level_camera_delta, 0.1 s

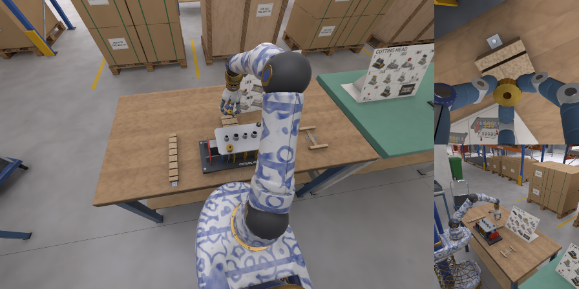R 68 589 589, 0 100 0, -69 0 73, 24, tips 0 -20 146, 18 10 146, -18 10 146. Base. Camera 714, 0 83 55, 100 0 0

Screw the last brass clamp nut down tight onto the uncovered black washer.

R532478476499472500485t500510496i488493494m512493494
